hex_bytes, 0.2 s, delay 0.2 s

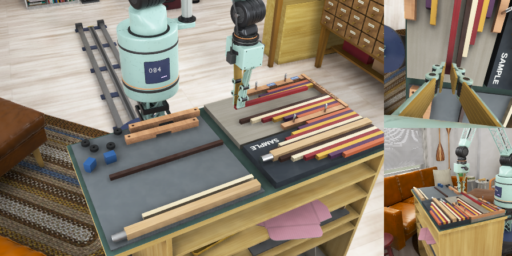R 177 822 1232, -1 100 -2, 44 -1 -90, 14. Camera 927, 0 61 79, 100 0 0

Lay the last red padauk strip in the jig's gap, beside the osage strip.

94975A87A800800800F44
